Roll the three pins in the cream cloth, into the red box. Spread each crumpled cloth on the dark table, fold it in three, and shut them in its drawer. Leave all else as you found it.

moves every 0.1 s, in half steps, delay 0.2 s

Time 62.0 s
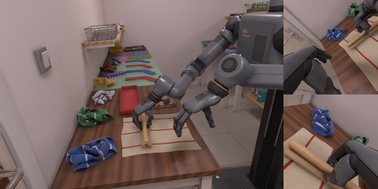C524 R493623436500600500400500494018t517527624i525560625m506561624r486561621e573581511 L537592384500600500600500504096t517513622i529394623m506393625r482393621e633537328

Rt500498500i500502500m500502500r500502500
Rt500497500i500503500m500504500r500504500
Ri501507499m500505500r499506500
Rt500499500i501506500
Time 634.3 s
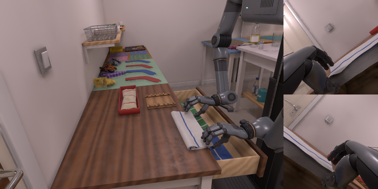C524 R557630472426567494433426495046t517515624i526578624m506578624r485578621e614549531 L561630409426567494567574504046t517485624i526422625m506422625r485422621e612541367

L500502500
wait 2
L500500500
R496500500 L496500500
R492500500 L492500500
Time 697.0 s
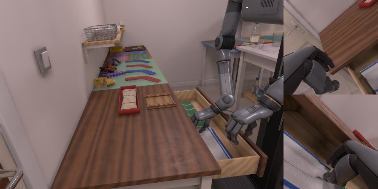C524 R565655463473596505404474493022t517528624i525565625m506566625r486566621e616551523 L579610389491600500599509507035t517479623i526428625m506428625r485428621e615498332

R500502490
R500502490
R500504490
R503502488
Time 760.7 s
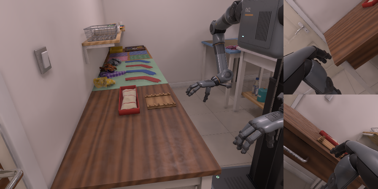C524 R578631519450587497414450493096t517487621i529606623m506607625r482607621e627534580 L589613380483599498598517507096t517513622i529394623m506393625r482393621e631500328

R502462510501500486500 L504500500500500502500
R500462510501500486500
R500464510501500486500 L502498500500500502500
R498466510501500486500 L502498500
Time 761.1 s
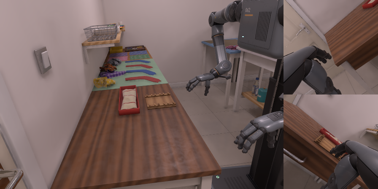C524 R579622522462593497408462493096t517487621i529606623m506607625r482607621e625521583 L589613380481598498598519507096t517513622i529394623m506393625r482393621e631501328

R498468510501500488500
R498474508500500490500 L500500500500500502500
R500486504
hold
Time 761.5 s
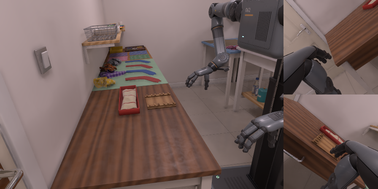C524 R579615524471596498405471493096t517487621i529606623m506607625r482607621e625508584 L590612380480598498598520507096t517513622i529394623m506393625r482393621e632501328

R500500502
hold
hold
hold
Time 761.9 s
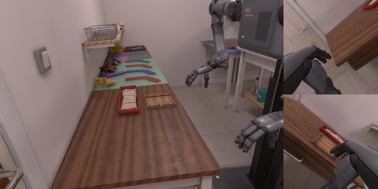C524 R579612524474597498404474493096t517487621i529606623m506607625r482607621e625505584 L590612380479598498598521507096t517513622i529394623m506393625r482393621e631501328

hold
hold
hold
hold
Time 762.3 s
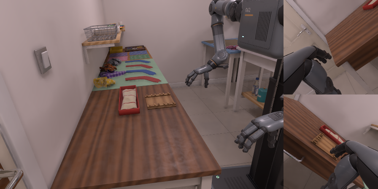C524 R579612524474597498404474493096t517487621i529606623m506607625r482607621e625505584 L590612380479598498598521507096t517513622i529394623m506393625r482393621e631501328

hold
hold
hold
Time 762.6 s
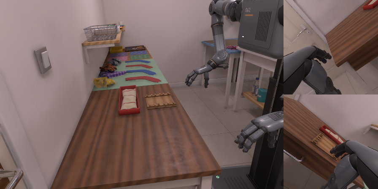C524 R579612524474597498404474493096t517487621i529606623m506607625r482607621e625505584 L590612380479598498598521507096t517513622i529394623m506393625r482393621e631501328

hold
hold
hold
hold
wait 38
done
